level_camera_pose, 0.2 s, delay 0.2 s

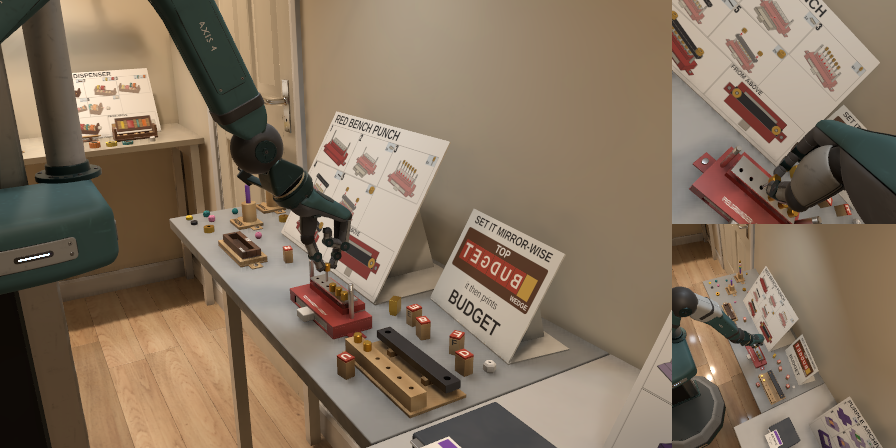R -25 386 944, 0 100 0, 89 0 46, 1, tips 16 35 124, 17 57 126, 7 45 63. Base. Camera 474, -1 32 95, 100 3 0
R494597486500600500589500546001t500500500i500500500m500500500 B500500500

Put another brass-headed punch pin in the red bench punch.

R494599486500600500589500546000t501509497i501490497
